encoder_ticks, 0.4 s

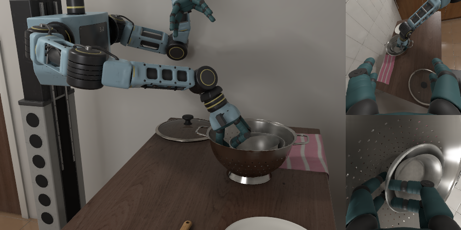R joints 82 39 -94 77 -118 56 -134, 672 -223 79, 54 0 -84, 84 4 53, 5, tips 21 -38 132, 19 -17 102, -19 -15 103, -19 -35 132. L joints 66 22 -23 117 74 -102 73, 460 42 395, 40 -65 -65, -91 -20 -36, 112, tips 19 66 131, 19 -66 131, -19 -66 131, -19 66 131. Torso joints 647. Camera 780 -1188 496, -29 90 -31, 95 30 -2
2985,2489,977,2921,706,2686,519,5,21,-38,132,19,-17,102,-19,-15,103,-19,-35,132,2802,2302,1787,3376,2889,884,2883,112,19,66,131,19,-66,131,-19,-66,131,-19,66,131,647

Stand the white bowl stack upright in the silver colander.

2983,2491,976,2925,700,2682,524,0,20,-32,131,19,-18,103,-19,-20,102,-19,-23,130,2801,2302,1787,3377,2889,884,2883,112,19,66,131,19,-66,131,-19,-66,131,-19,66,131,647
